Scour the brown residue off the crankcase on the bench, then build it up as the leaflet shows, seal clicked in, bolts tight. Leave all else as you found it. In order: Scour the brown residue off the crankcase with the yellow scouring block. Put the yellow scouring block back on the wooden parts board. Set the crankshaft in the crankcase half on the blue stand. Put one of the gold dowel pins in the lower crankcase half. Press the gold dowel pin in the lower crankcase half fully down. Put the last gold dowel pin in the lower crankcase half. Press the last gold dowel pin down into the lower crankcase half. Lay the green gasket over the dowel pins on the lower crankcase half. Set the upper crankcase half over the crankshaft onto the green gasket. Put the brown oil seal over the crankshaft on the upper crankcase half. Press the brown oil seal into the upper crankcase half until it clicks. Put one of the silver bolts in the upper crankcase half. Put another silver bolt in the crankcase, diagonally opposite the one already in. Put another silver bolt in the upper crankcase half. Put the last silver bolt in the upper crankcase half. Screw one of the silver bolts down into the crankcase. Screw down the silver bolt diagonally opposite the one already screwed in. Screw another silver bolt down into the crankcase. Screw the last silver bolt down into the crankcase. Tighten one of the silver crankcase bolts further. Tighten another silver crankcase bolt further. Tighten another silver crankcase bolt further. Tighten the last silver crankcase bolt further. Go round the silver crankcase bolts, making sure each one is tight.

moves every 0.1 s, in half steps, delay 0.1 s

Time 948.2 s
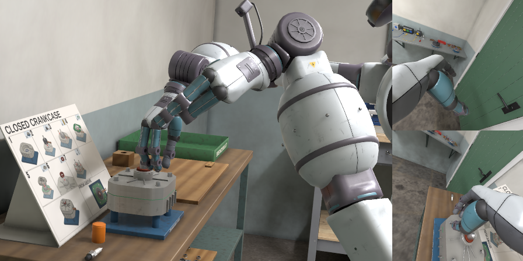C510 R481586624501600500438500421020t521538654i534578655m509579655e551534745 L490537503422561513514496599068t521502653i521382655m509446593e584596475

R500530500500488500500
R500520500500492500500
hold
hold
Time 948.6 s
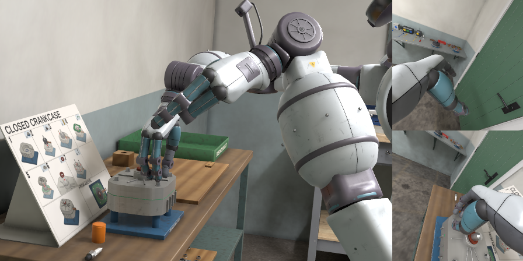C510 R481592624500600500444500417020t521538654i534578655m509579655e551538745 L490537503422561513514496599068t521502653i521382655m509446593e584596475

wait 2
R500502500
R500506500
R502510499
R502512499e496498497
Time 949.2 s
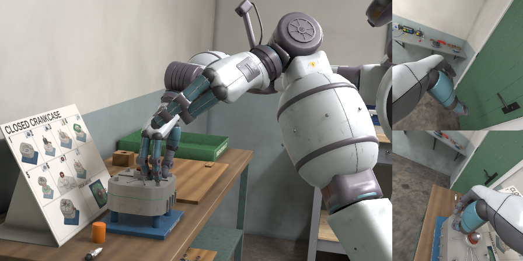C510 R481592624500600500444500417020t521538654i534578655m509579655e551539745 L490537503422561513514496599068t521502653i521382655m509446593e584596475

R500512500
R500512500
R500508500
R501512502
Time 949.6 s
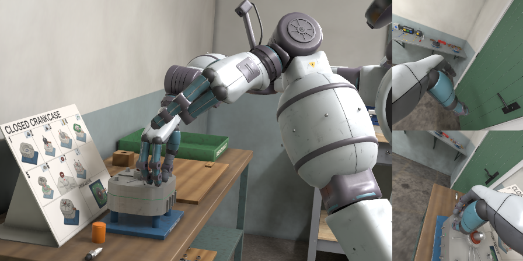C510 R481594624500600500444500417020t521538654i534578655m509579655e551539745 L490537503422561513514496599068t521502653i521382655m509446593e583596475

R500512500
R500500500
hold
hold
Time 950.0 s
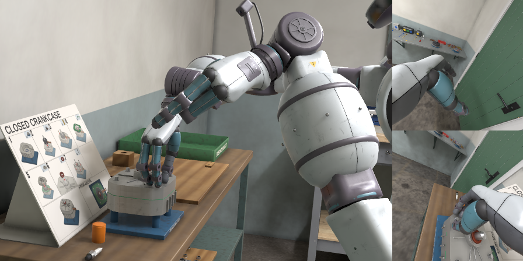C510 R481595624500600500444500417020t521538653i534578655m509579655e551540745 L490537503421561513514496599068t521502653i521382655m509446593e583596475

hold
hold
hold
Rt500503500i500498500m500497500
R499498498503500501500t500506500i500495500m500494500
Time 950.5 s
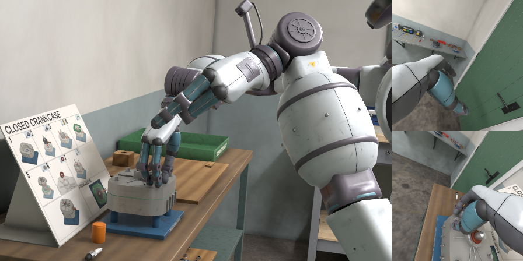C510 R481595624500600500444500417020t521538654i534578655m509578655e551540745 L490537503422561513514496599068t521502653i521382655m509446593e583596475

R499498498503502501500
Rt500506500i500495500m500494500
R500502500500502500500t500505500i500495500m500494500
R501500502500504500500t500505500i500495500m500494500
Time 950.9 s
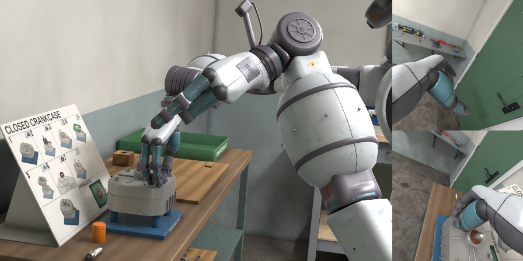C510 R481595624500600501443501418007t521545654i534573655m509571655e550539745 L490537503422561513514496599068t521502653i521382655m509446593e583596475

R501500502500518500500t500501500i500495500m500494500
R500500500500528500500i500495500m500496499
R499502498500522500500t501507498i499498499m500497498
Rt502518494i498494497m499494496
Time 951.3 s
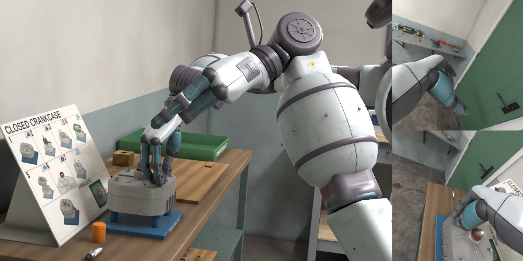C510 R481595624500600501433501426000t521546654i534567655m509565655e550538745 L490537503422561513514496599068t521502653i521382655m509446593e583596475

R500500500500502500500t502522491i498493496m499492495
Rt502519493i499495498m499494497
Rt501512496i500498499m500498499
R498504497500508500500t501508498i500499500m500499500
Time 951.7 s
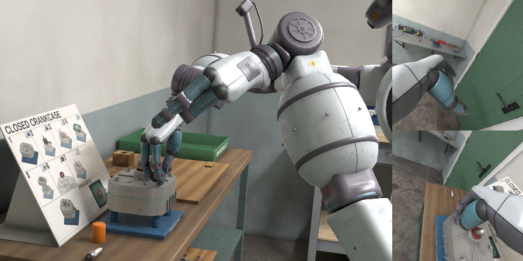C510 R481594625500600501431500427000t522553652i533564653m508562652e551538745 L490537503422561513514496599068t521502653i521382655m509446593e583596475

R499504498500522500500t501509497
R499506498500526500500t501510496i499498499m500498499e498494497
R499506498500516500500t501511496i499496499m500497499
Rt501512495m500496498
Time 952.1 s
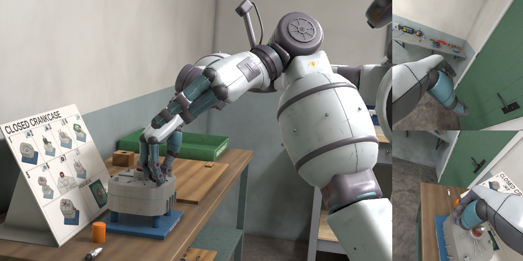C510 R481594624500600500423500437000t521552652i533565653m508563653e550537745 L490537503421561513514496599068t521502653i521382655m509446593e583596475

Rt502513495i499496498
R499504498t502514495i499496498
R499504498500502500500t502515495i499495498m499495498
R498504497500516500500
R498506497500528500500t502516494m499494497
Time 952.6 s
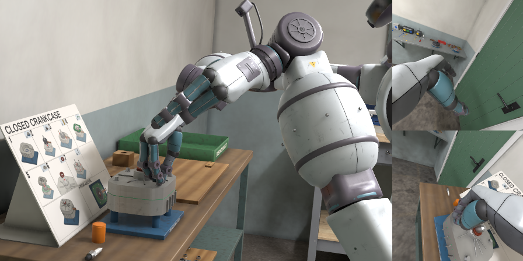C510 R481594624500600501422501437000t521553652i533564653m509563653e550537745 L490537503422561513514496599068t521502653i521382655m509446593e584596475

R498506497500522500500t502517493i498494497m500494497
R498506497500510500500t503518493m500494497
Rt503519492i498493497m500493496
Rt503520492
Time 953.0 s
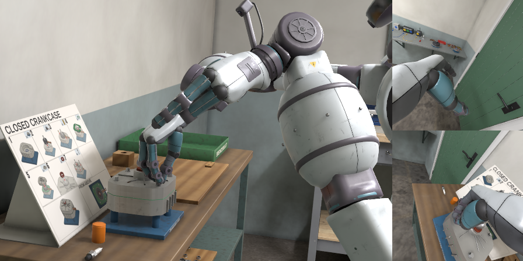C510 R481594624500600500414501449000t521553652i533564653m508562653e549537744 L490537503422561513514496599068t521502653i521382655m509446593e584596475

Rt503521491i498492497
R498506497500508500500m499492496
R498506497500522500500t503522491
R498506497501526502500t503523490i498491496m499491495e490498485
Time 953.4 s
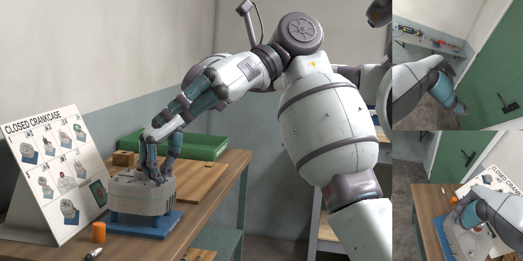C510 R481594624500600500412500453000t521553652i532564653m509562652e549537743 L490537503422561513514496599068t521502653i521382655m509446593e584596475

R498506497501516502500t503524489
Rt504525489i498490496
hold
hold
R498508497500516500500m498490495
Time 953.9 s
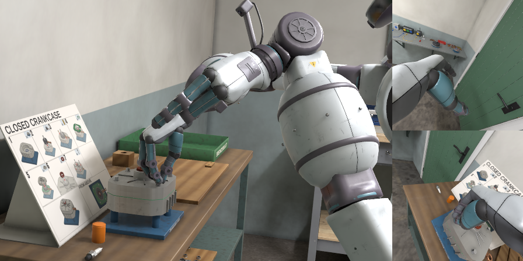C510 R481594624500600501408500462000t521554652i533564653m509562652e548536742 L490537503422561513514496599068t521502653i521382655m509446593e583596475

R498508497500530500500
R498508497500524500500
hold
hold
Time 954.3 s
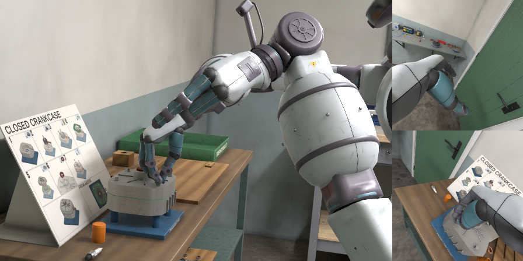C510 R481594624500600500403500475000t521554652i533564653m507561652e547537740 L490537503421561513514496599068t521502653i521382655m509446593e584596475

hold
R497510499500516500500e492498490
R496510497500530500500
R498510497502524499500
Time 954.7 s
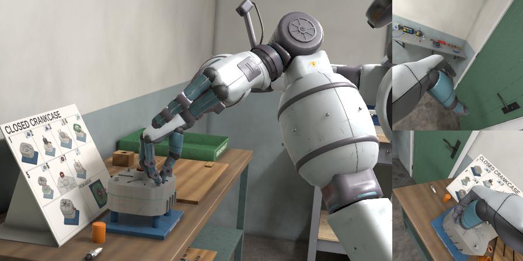C510 R481594624500600500402500478000t521554652i533564653m507561652e546537739 L490537503421561513514496599068t521502653i521382655m509446593e583596475

hold
R497510499
R497510499500500500500
hold
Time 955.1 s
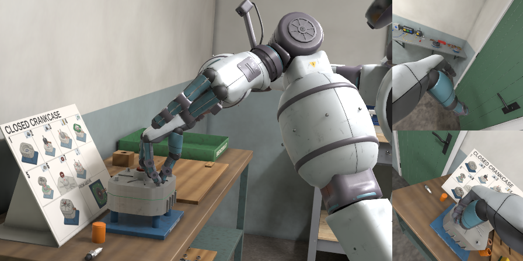C510 R481594624500600501401500489000t521554652i533564653m507561652e545536737 L490537503422561513514496599068t521502653i521382655m509446593e583596475

hold
R497510499500516500500
R497512499500528500500
R497512499500524500500
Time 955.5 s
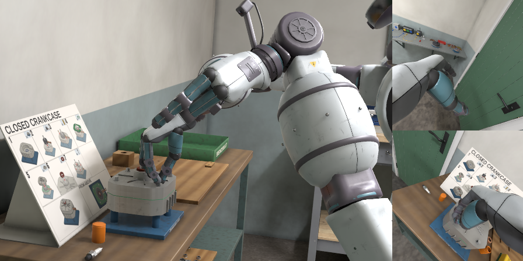C510 R481594624499600500400499496000t521555652i533564653m507561652e544536736 L490537503421561513514496599068t521502653i521382655m509446593e583596475

hold
hold
hold
R498502501500500500500
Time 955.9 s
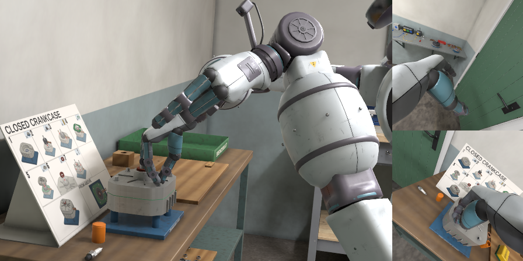C510 R481594624499600500400499503000t521555652i533564653m507561652e543537734 L490537503421561513514496599068t521502653i521382655m509446593e583596475

hold
hold
hold
hold
R500500500
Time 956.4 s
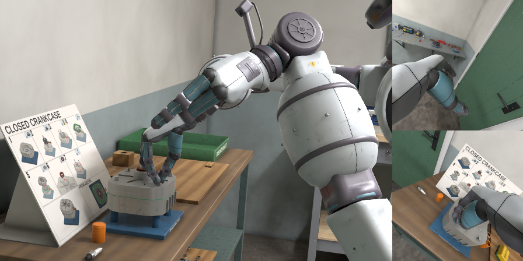C510 R481594624499600500400499503000t521555652i533564654m507561652e543537734 L490537503422561513514496599068t521502653i521382655m509446593e583596475

hold
Rt503522489m500491495
Ri499491496m499492495
Rt503521489
Rt501513493i500496498m500497498
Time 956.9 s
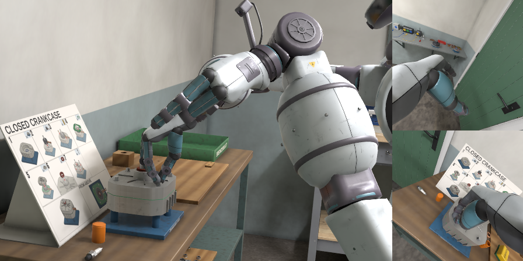C510 R481594624499600500400499503000t521556651i534564653m506561652e543537734 L490537503422561513514496599068t521502653i521382655m509446593e583596475

Rt500494499i500506500m501509501
Rt498480502i502514502m502518504 L500500500
Rt498479503i502515502m501518504
Rt499484503i500510502m501512503
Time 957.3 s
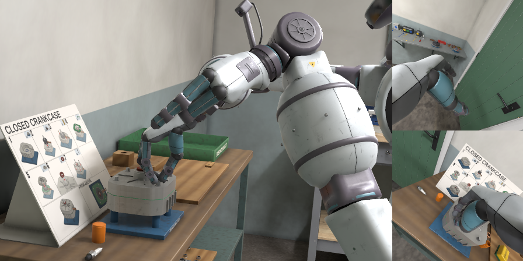C510 R481594624499600500400499503006t520546651i535574655m507572654e543537734 L490537503422561513514496599068t521502653i521382655m509446593e583596475

Ri499503500
Rt501499501m501501500
hold
R499504498i499500500m501499499
R499508498502500499500t501501500i499499500
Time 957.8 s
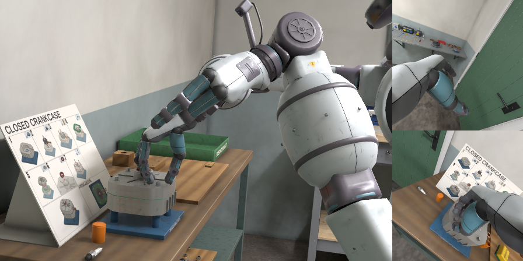C510 R481594624499600500400499503023t520536653i535579655m508580655e543537734 L490537503422561513514496599068t521502653i521382655m509446593e583596475

R499508498
Rt501501500
R500502500
hold
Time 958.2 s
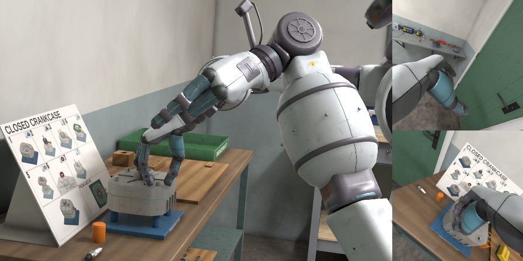C510 R481595624500600501400499503021t521537653i534579655m509579654e543537733 L490537503422561513514496599068t521502653i521382655m509446593e583596475

hold
R500478500t500497500i500503500m501503500
R500454500t500498500i500502500m501502500
R499434507500496500500t500495500i500505500m500505500e507462512
R503438514499490498500t500493500i500507500m500507500e512460518
R502454515499478498500t500490500i500509500m500509500
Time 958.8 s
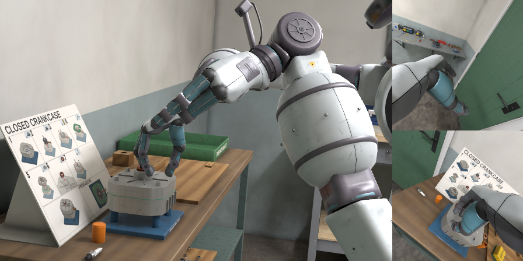C510 R481588624500600501400500502026t521535653i534581655m509581654e543534734 L490537503422561513514496599068t521502653i521382655m509446593e583596475

R502478512500466500500m500507500
R501494511500460500500t500496500
R501496511500460500500
R501496511497460499500
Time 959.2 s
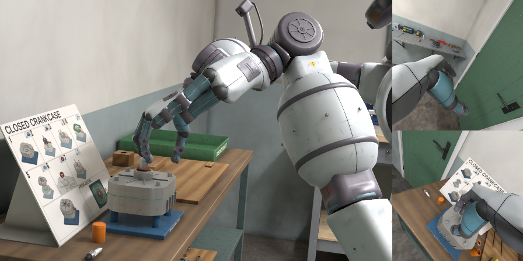C510 R482581627500600501402500482044t521526653i534590655m509590654e547531740 L490537503422561513514496599068t521502653i521382655m509446593e583596475

R502498512497460499500
R501498513497460499500e524504530
R502498515500460500500
R502498515500460500500
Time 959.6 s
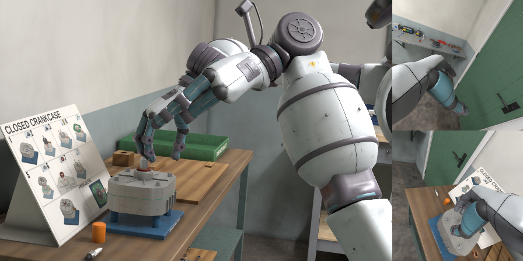C510 R482581629500600500411500455045t521525653i534590655m509591654e552533747 L490537503422561513514496599068t521502653i521382655m509446593e583596475

R503504514499460498500
R501500513497460499500
R502500515497458499500
R502502515499460498500
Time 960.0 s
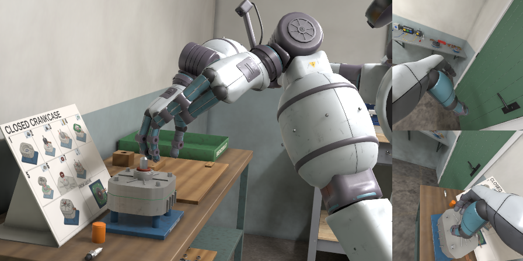C510 R483581632500600500427500431045t521525653i534590655m509591654e555534751 L490537503422561513514496599068t521502653i521382655m509446593e584596475

R503500514499460498500
R502500512500460500500
R503502514500458500500e501514502
R501502513500460500500
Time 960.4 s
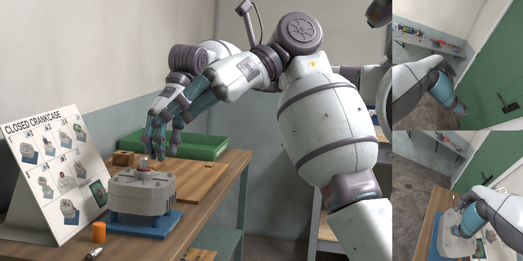C510 R483581635500600500450500414045t521525653i534590655m509591654e556538752 L490537503422561513514496599068t521502653i521382655m509446593e583596475

R501500513500460500500
R502500512500460500500
R503502514501460497500
R502502515502460499500
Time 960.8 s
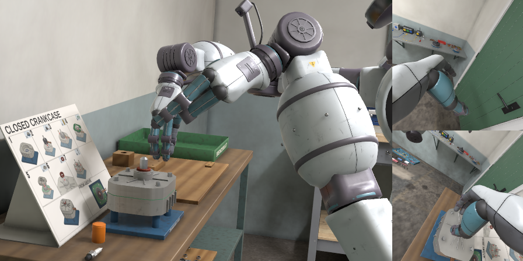C510 R484581637500600499476499403045t521525653i534590655m509591654e555542751 L490537503422561513514496599068t521502653i521382655m509446593e583596475

R501502513500460500500e486510483
R502502512500458500500e485508481
R503502514502458499500e483506477
R502502515502460499500e482506476
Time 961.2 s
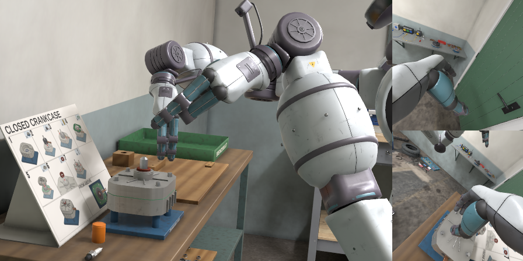C510 R484581640500600499505499400045t521525653i534590655m509591654e553545748 L490537503422561513514496599068t521502653i521382655m509446593e583596475

R501502513502460499500e481504474
R502502512500460500500e481504474
R502500512500460500500
R502502512502460499500
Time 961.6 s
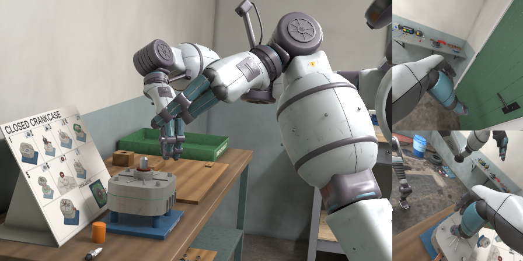C510 R485581643500600499533499406045t521525653i534590655m509591654e550546743 L490537503422561513514496599068t521502653i521382655m509446593e583596475

R502502512502460499500
R501502513502460499500
R502502512502462499500e483494473
R501502511502466499500e485490477
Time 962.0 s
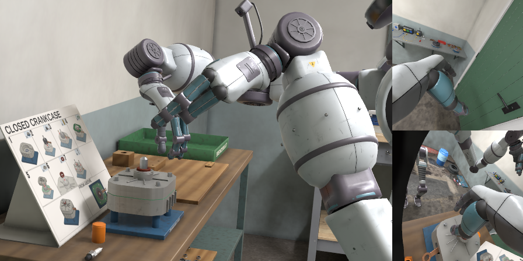C510 R485582646500600499558499419045t521525653i534590655m509591654e546547738 L490537503422561513514496599068t521502653i521382655m509446593e583596475

R500502509503472501500
R501502506503480501500
R500500504502486499500
R501500502500492500500
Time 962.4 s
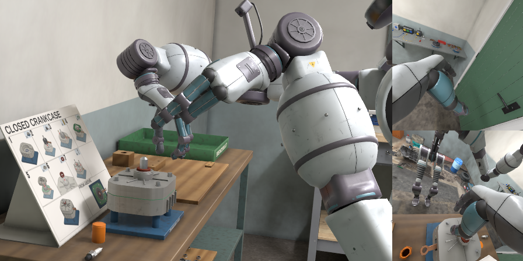C510 R485582648500600499574499432045t521525653i534590655m509591654e543546734 L490537503422561513514496599068t521502653i521382655m509446593e583596475

hold
hold
Ri499501500
R500500500t500496501i499506501m499495498
Rt500484502i496519502m498479484
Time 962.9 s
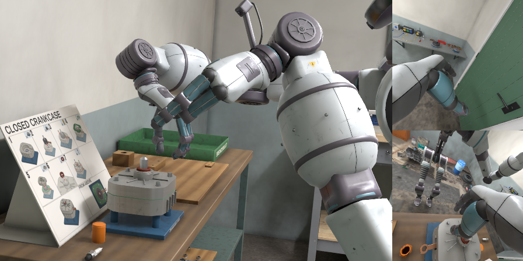C510 R486582648500600499576499435045t521525653i534590655m509591654e543546733 L490537503422561513514496599068t521502653i521382655m509446593e583596475

Rt500471501i492527501m498470465
Rt501467498i493528498m500471447
Rt501476496i493521495m501484460
Ri495512496m501495476
